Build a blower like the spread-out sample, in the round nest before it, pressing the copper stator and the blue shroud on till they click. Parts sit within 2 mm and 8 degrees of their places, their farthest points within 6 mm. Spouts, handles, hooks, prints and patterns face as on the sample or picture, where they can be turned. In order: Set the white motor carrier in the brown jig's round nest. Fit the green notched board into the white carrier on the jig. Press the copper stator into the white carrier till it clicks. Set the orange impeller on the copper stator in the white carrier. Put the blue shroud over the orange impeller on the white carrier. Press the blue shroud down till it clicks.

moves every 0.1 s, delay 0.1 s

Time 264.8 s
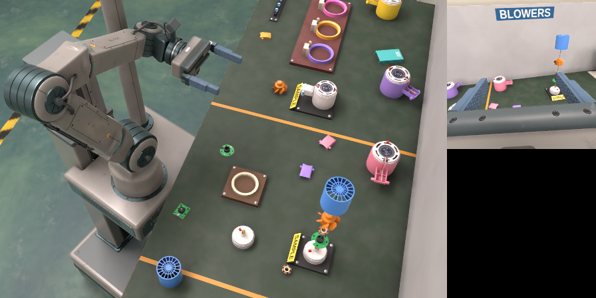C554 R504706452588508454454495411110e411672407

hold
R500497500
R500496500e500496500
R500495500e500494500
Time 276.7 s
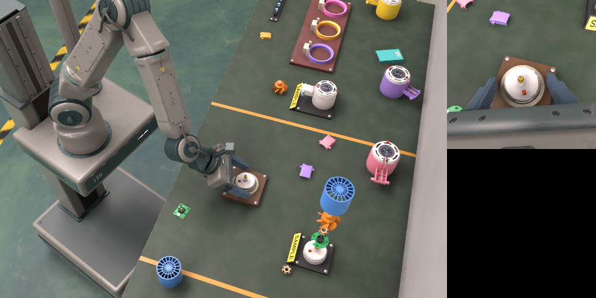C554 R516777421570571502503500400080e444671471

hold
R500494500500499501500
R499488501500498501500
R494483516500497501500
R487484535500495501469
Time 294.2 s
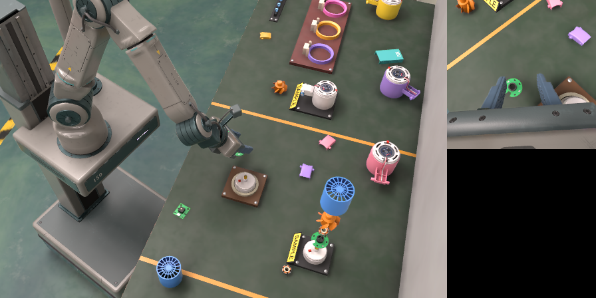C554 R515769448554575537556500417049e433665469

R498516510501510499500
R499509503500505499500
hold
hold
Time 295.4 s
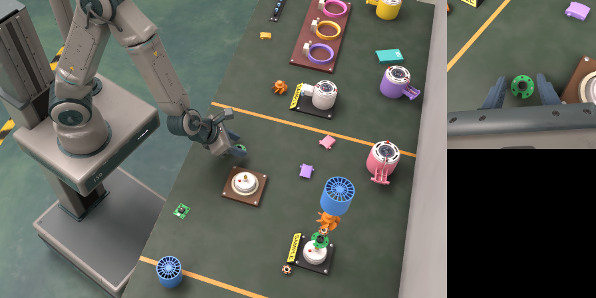C554 R513780453564574521531500405049e434666472

R500502500
hold
R500500500
R500500500500500500463
hold
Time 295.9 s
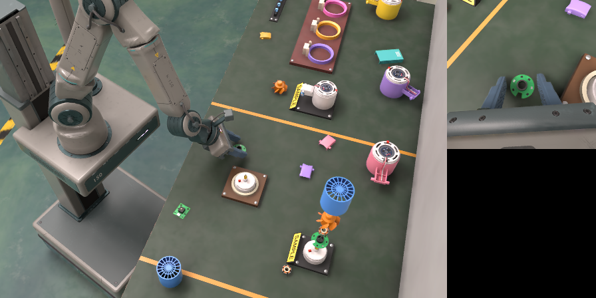C554 R513781453564574520530500405049e435666473

hold
hold
R500496499500499500500
R500488499500498500495
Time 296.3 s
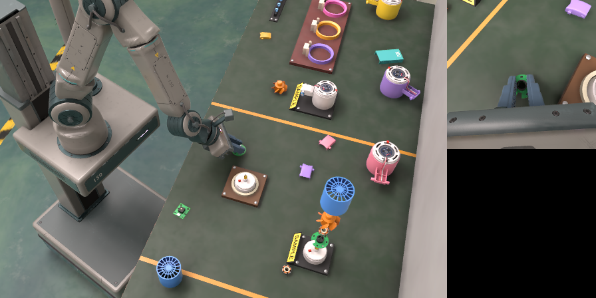C554 R513781453564574520530500405016e435666473

R500476495500496500500
R501463489500493500500
R502459477500491500500
R503464465500491500500
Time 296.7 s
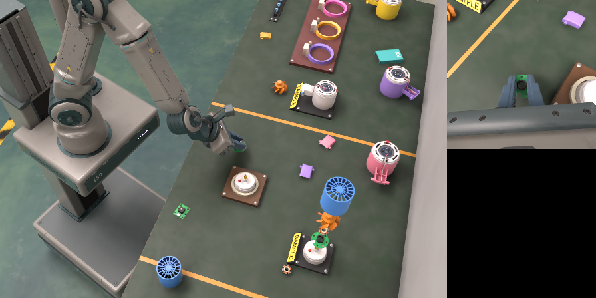C554 R513773451563574524535500406016e429663470

R504475455500491501500
R506486450500491501500
R506495453500491500500e532515484
R505501461500493500500e531516484
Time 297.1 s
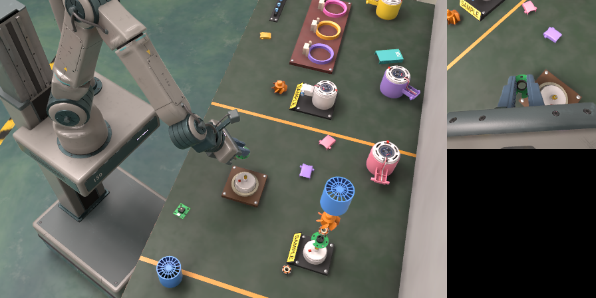C554 R515761435559574532547500412016e430664465

R503505473500495500500e523513487
R501506484500497500500e515509490
R501505493
hold
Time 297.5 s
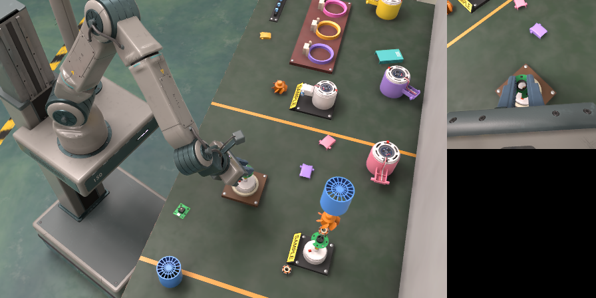C554 R517762423557574536554500416016e440670460

R500501500
hold
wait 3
R500501500
R500503500
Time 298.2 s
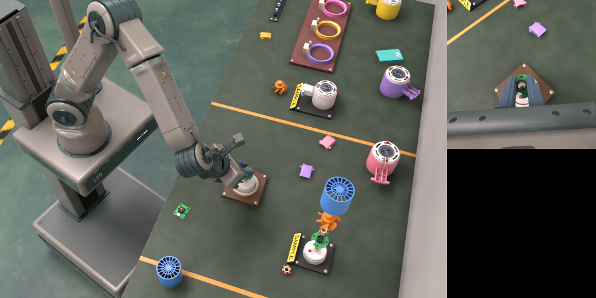C554 R517763422556574536554500416016e441670460

R500505500
R500506500
R500506500
R500506500
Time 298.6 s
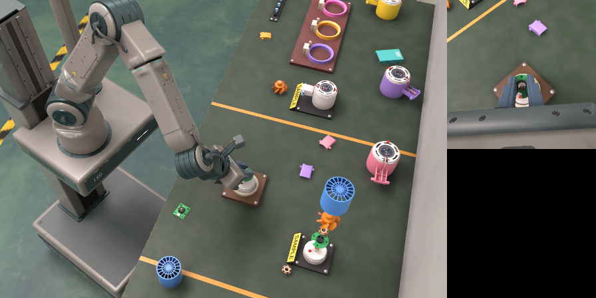C554 R517765422556574536554500416016e442671459

R499506499
R499506499
R500505500
R500505501
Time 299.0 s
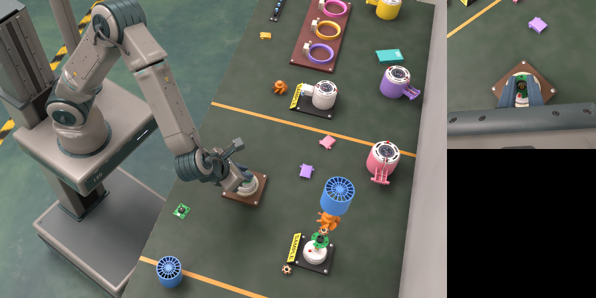C554 R517768422556574536554500416016e443671459

R500506500
R500506500
R500505500
R500505500
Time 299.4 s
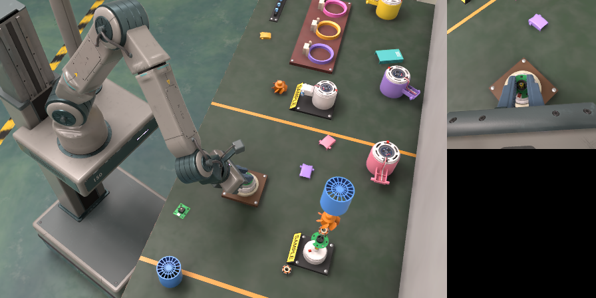C554 R517770422556574536554500416016e444672458

R500505500
R500506500
R500505500
R500504500
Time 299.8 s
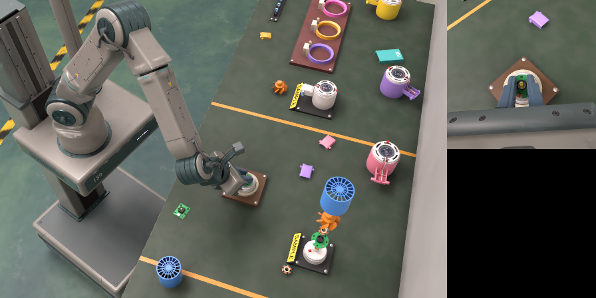C554 R517772422556574536554500416016e445673458

R500503500500500500500
hold
hold
R500500500
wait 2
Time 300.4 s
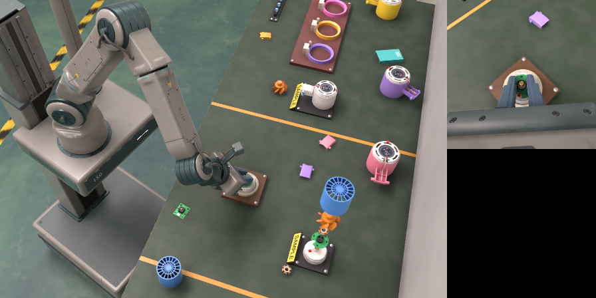C554 R517772422557574537554500416016e446673457

hold
R500500500500500500521
hold
hold
hold
